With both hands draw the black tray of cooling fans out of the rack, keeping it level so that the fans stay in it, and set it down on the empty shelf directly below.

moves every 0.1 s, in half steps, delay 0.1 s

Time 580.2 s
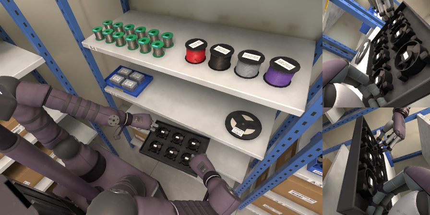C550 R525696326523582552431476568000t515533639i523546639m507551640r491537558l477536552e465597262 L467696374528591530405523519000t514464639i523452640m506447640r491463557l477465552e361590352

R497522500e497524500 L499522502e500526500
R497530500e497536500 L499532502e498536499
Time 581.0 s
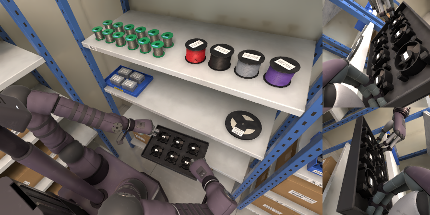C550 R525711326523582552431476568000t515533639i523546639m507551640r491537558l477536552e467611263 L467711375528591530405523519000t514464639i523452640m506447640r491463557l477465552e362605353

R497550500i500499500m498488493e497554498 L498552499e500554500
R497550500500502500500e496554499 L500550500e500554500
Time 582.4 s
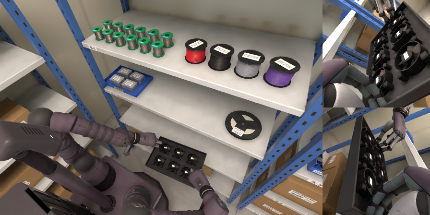C550 R525743326523582552431476568000t514533639i523545640m506552640r491537558l477536552e467643263 L467744374528591530405523519000t514464639i523452640m506447640r491463557l477465552e362637353

R498550499e498552499 L500550500e500552500
R498550499e498552499 L500552500e502552501
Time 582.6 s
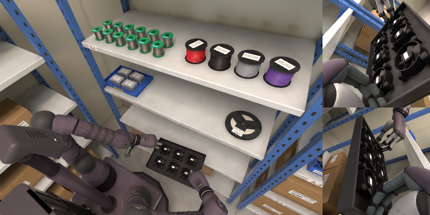C550 R525747326523582552431476568000t514533639i523545640m506551640r491537558l477536552e467647263 L467748374528591529405523519000t514464639i523452640m506447640r491463557l477465552e362641353

R497550500e498552499 L499552502e500552500
R499546502e497552498 L499548502e498552499
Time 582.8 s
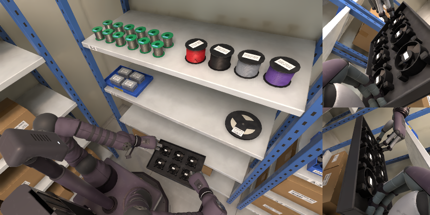C550 R525752326523582552431476568000t514533639i523545640m506551640r491537558l477536552e467652263 L467753374528591530405523519000t514464639i523452640m506447640r491463557l477465552e362646353

R499546502e497552498 L497548500e498552499
R500550500e500552500 L498550499e500552500
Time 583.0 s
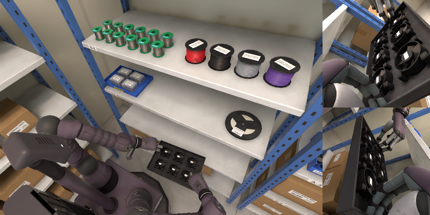C550 R525756326523582552431476568000t514533639i523545640m506552640r491537558l477536552e467656263 L467757375528591530405523519000t514464639i523452640m506447640r491463557l477465552e362650353

R498550499i500501500e500552500 L498552499e500552500
R498550499e498552499 L500552500e501552498
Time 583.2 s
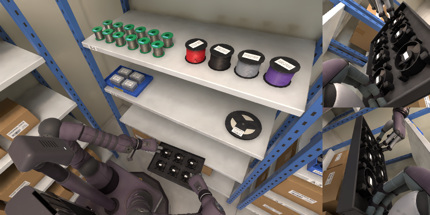C550 R525761326523582552431476568000t514533639i523545640m506552640r491537558l477536552e467661263 L467761374528591529405523519000t514464639i523452640m506447640r491463557l477465552e362655353

R497546500e495552496 L499548502e498552499
R497542500e492552497 L499542502e494552495
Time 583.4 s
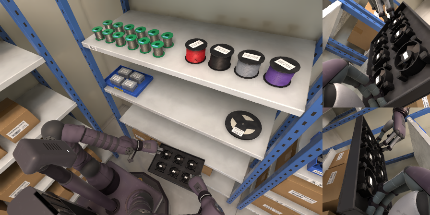C550 R525765326523582552431476568001t514533639i523546639m506552640r491537558l477536552e467665263 L467766374528591529405523519000t514464639i523452640m506447640r491463557l477465552e362659353

R497534500e489550494 L500534500e489550492
R498524499e491538496 L498526499e492538494
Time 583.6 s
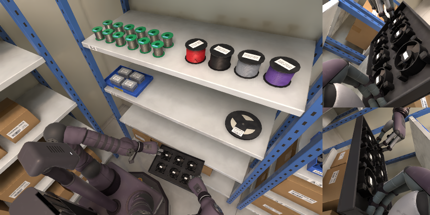C550 R525769326523582552431476568001t514533639i523546639m506552640r491537558l477536552e466670263 L467770375528591530405523519000t514464639i523452640m506447640r491463557l477465552e361664353

R500512500e495522496 Le497522498
Re498508499
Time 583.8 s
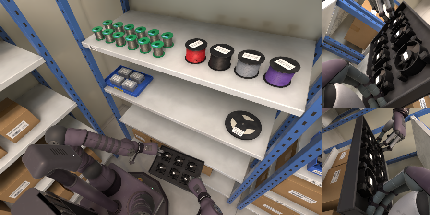C550 R525771326523582552431476568001t514533639i523546639m506552640r491537558l477536552e465672263 L467772374528591529405523519000t514464639i523452640m506447640r491463557l477465552e361666352

L500500500
R497500500
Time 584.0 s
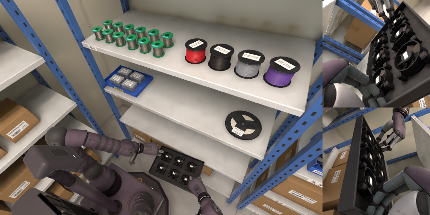C550 R525771326523582552431476568001t514533639i523546639m506552640r491537558l477536552e465672263 L467772374528591530405523519000t514464639i523452640m506447640r491463557l477465552e361666352

hold
hold
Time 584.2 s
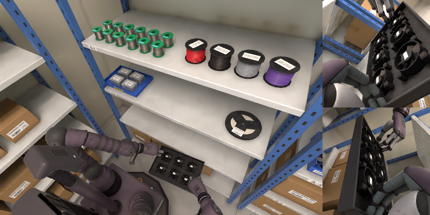C550 R525772326523582552431476568001t514533639i523546639m506552640r491537558l477536552e465672263 L467772374528591529405523519000t514464639i523452640m506447640r491463557l477465552e361666352

hold
R501500516 L501502516
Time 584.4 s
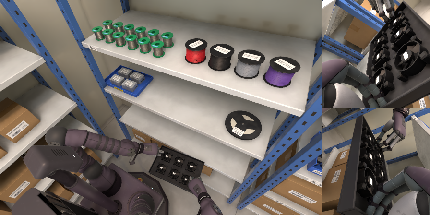C550 R525772326523582552431476569001t514533639i523546639m506552640r491537558l477536552e465672263 L467772374528591529405523519000t514464639i523452640m506447640r491463557l477465552e361666352

R505504534 L505504534501498498500
R510506557 L509508556
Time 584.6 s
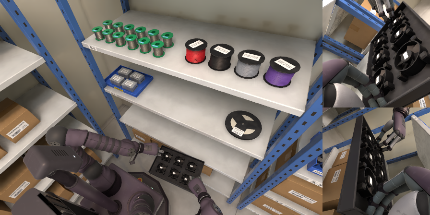C550 R526772328523582552431476568001t514533639i523546639m506552640r491537558l477536552e466672263 L467773377528591530405523519000t514464639i523452640m506447640r491463557l477465552e362666354

R515510571500500500500 L513508569i500504498m500512493e526502529
R519510586 L517510585e533504532
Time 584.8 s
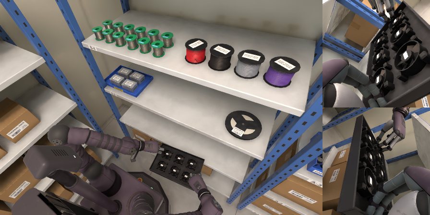C550 R527773334523582552431476568001t514533639i523546639m506552640r491537558l477536552e470672265 L468773382528591530405523519000t514464639i523452640m506447640r491463557l477465552e364667357

R521512600 L522512598e543506536
R523512611 L525514611e547510547
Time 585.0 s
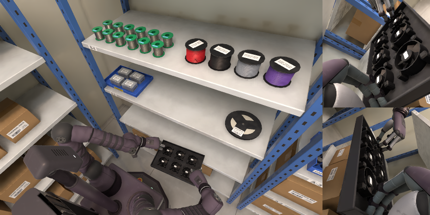C550 R529774342523583552431476568001t514533639i523546639m506552640r491537558l477536552e475673268 L470774390528591530405523519000t515464639i524452640m507447640r491463557l477465552e367667359

R525512618 L527516619e549514558
R527512622501502498500 L530514621e549520568
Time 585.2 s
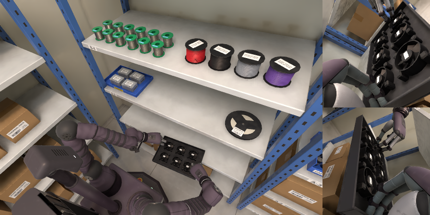C550 R531775352523583552431476568001t514533639i523546639m506552640r491537558l477536552e480673273 L472776400528591530404523519000t515464639i524452640m507447640r491463557l477465552e371668364

R532512625 L535514628500502497500e547526577
R537512629501504498500 L540514631
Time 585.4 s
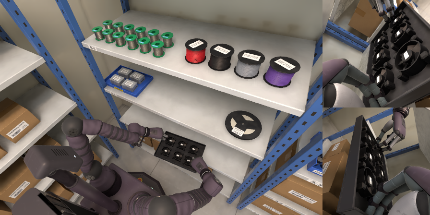C550 R534777362523583551431477569001t514533639i523546639m506552640r491537558l477536552e485674279 L475777411528591530405523519000t515464639i524452640m507447640r491463557l477465552e375670370

R541514630 L544514632
R546514626 L550516628501502498500
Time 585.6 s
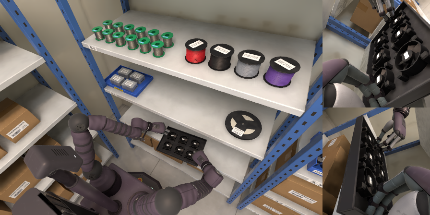C550 R537778370523583551432477569001t514533639i523546639m506552640r491537558l477536552e488674283 L478779419528591530405523519000t515464639i524452640m507447640r491463557l477465552e378671374

R547518614 L549518616
R545520600503502500500 L547520602
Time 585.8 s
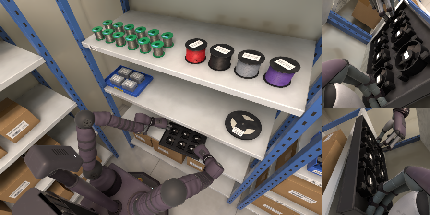C550 R541780381523583551432477569001t514533639i523546639m506552640r491537558l477536552e493676291 L483780430528591529405523520000t515464639i524452640m507447640r491463557l477465552e381675381

R536522579 L539522578
R529524559 L530524557
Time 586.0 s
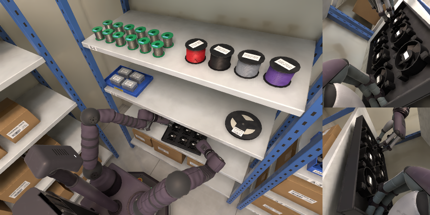C550 R546782391523583551432476569001t514533639i523546639m506552640r491537558l477536552e499680302 L488783441528591529405523520000t515464639i524452640m507447640r491463557l477465552e387681391

R520524537 L520524534
R510524520 L511522518
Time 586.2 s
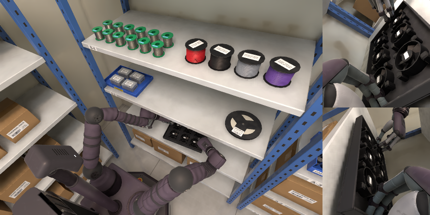C550 R548785395523583551432476570001t514533639i523546639m506552640r491537558l477536552e502683306 L490786444529591529405523520000t515464639i524452640m507447640r491463557l477465552e389684394

R504518508 L504518508
R502514501 L502512501500500500500
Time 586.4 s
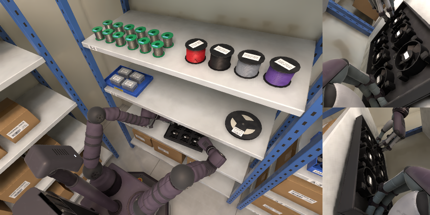C550 R548787396524582551432476569001t514533639i523546639m506552640r491537558l477536552e503684308 L490788446529591529405524520000t515464639i524452640m507447640r491463557l477465552e391685395

L500506497
L500500497
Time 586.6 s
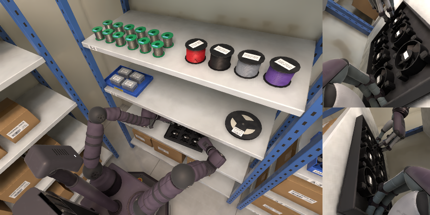C550 R548788396524582552432476569001t514533639i523546639m506552640r491537558l477536552e503684308 L490789446529591529405523520000t515464639i524452640m507447640r491463557l477465552e391685395

hold
Rm499487492
hold
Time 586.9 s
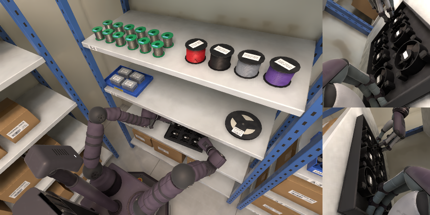C550 R549788396524582552432476569001t514533639i523546639m505552640r491537558l477536552e503684308 L491789446529591529405523520000t515464639i524452640m507447640r491463557l477465552e391685395

hold
hold
hold
hold
L500496500
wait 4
R497500500 L498500499
R497504500 L498504499
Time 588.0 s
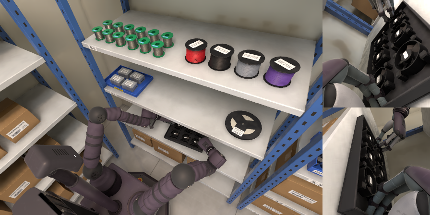C550 R549788396524582552432476569001t514533639i523546639m505552640r491537558l477536552e503684308 L491789446529591529405523520000t515464639i524452640m507447640r491463557l477465552e391685395

R497508500 L498508499t504482493i499503499m498513493
R498508499 L500510497
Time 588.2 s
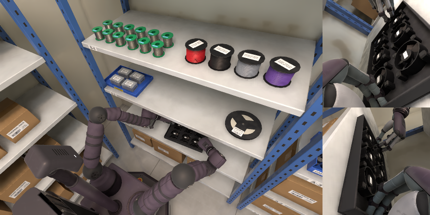C550 R549789396524582552432476569001t514533639i523546639m505552640r491537558l477536552e504684309 L491789446529591529405523520000t515464639i524452640m507447640r491463557l477465552e392686395

R498496499 L498496499
Lt505482493m499512494
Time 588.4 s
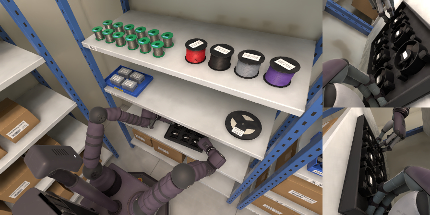C550 R548789396524582552432476569001t514533639i523546639m505551639r491537558l477536552e504685309 L491789446529591530405524520000t515464639i524452640m506447640r491463557l477465552e392686395

hold
hold
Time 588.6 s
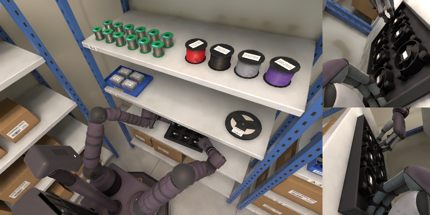C550 R549789396524582552432476569001t514533639i523546639m505552639r491537558l477536552e504684309 L491789446529591529405523520000t515464639i524452640m505447640r491463557l477465552e392686395

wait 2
R498500499 L498498499
R497502500t503513496m500490494 L498502499t504486495i499502499m500509495
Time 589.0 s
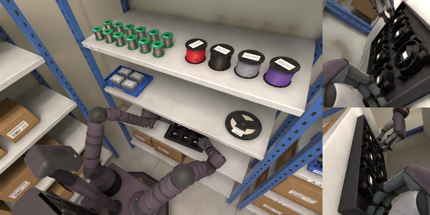C550 R548789396524582552432476569001t514533639i523546639m505552639r491537558l477536552e504684308 L491789446529591529405523521000t515464639i524452640m505447640r491463557l477465552e391686395

Rt501505499m500496498 Lt501495499i500501500m500503499
Rt500499500i500501500m500501500 Lt500501500i500499500m500499500
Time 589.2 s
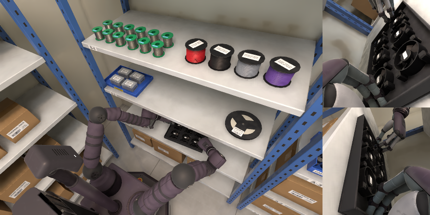C550 R548789396524582552432476569001t514532639i523546639m506552640r491537558l477536552e504684308 L491789445529591529405523521000t514465639i524452640m505447640r491463557l477465552e392686395

R498504499t500497500i500504500m500503500 L500502500500500500500t500503500i500496500m500497500
Rt500497500m500504500 Lt501504500i500494500m500495500
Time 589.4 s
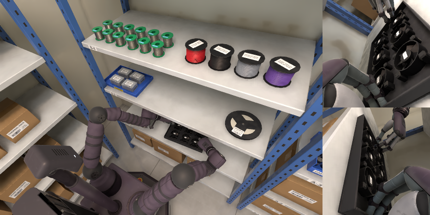C550 R548789396524582552432476569004t513531639i522546638m506553640r491537558l477536552e504684309 L491789445529591529405523520003t514467639i523451640m505445640r491463557l477465552e392686395

R498502499i500504501
Ri501504502m500501500 Lm499500500
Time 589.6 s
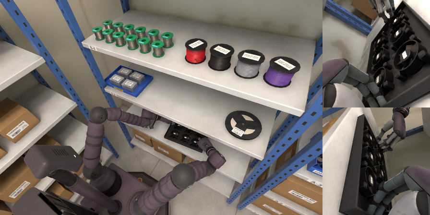C550 R548789396524582552432476570007t513529639i522547638m506556640r491537558l477536552e504685309 L491790445529591529405523521009t515469639i523448639m505442641r491463557l477465552e392686395

Ri501504502m500498500 Lm500503500
R497498500i501505502 L498496499i501498501
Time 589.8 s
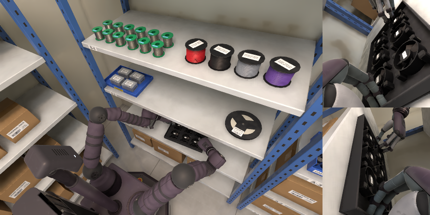C550 R548789396524582552432476570008t513529639i522548638m506555640r491537558l477536552e504685309 L491790446529591529405523521009t515469639i523447640m505443640r491463557l477465552e392686395

R497490500 L497484498
R497478498i501505502 L496472495
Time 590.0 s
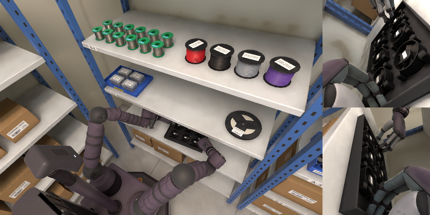C550 R548789396524582552432476570008t513529639i523551639m506554640r491537558l477536552e503684308 L491789445529591529405523521009t515469639i524446640m505445641r491463557l477465552e392686395

R494464491r500500501 L489458482t500502500i500498500r500501502l500501502
R491454478t501499500i500502500m500501500r500498505l500498505 L480454466r500503507l501502505
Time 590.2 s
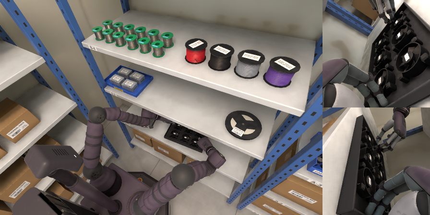C550 R548786396524582552432476570010t513529639i523553640m506554640r491537558l477536552e502683307 L490786445529591529405523520010t515470639i524445640m505445641r491464557l477465553e389684394

R479458457i500502500m500502501r500496508l501496507 L467462436t500502500m501499500r500503509l501502505
R469468437t501494500i500507500m501507501r500496508l501497507 L457472414t500506500i500495500m501494500r500503508l501501506
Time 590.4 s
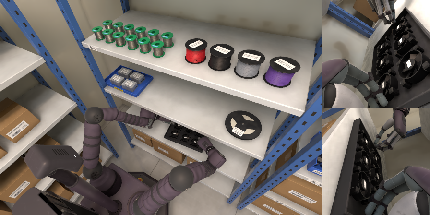C550 R547783393524582552432476570011t514528639i523554640m506555640r491534563l477534556e500681303 L488782440529591529405523520012t515471640i524444640m505445641r491466564l478467557e386681391

R459480418t501483500i501518500m501518500r500498506l500499505 L447482394t500518500i500483500m501482500r500501506l500501505
R453486408t501478500i500523500m500520500r500500504l500499504 L441488385t500523500i499479500m500480500l500501504
